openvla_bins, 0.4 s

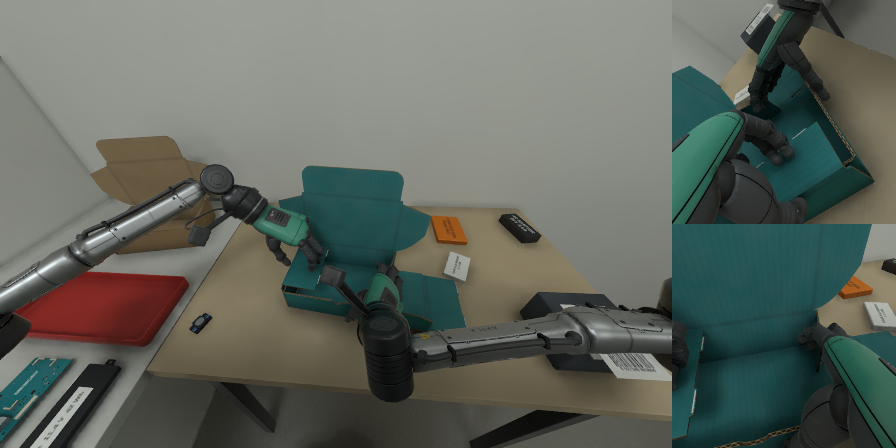R 39 146 466, -40 35 85, 67 -51 53, 96, tips -9 6 123, 21 129 107, 6 130 109, -13 133 103, -30 124 85. L -80 82 483, 13 72 68, -97 -4 23, 42, tips 15 -19 124, 24 -75 126, 6 -75 126, -10 -40 66, -21 -39 60. Base. Head 7 29. Camera 452, -2 -78 -63

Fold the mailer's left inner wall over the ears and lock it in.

128 126 128 128 128 128 255 128 128 128 128 128 128 128 127 129 128 128 128 128 128 128 126 131 133 116 166 92 110 128 128 128 128 128 128 128 128 128 128 128 128 128 128 128 128 128 128 128 128
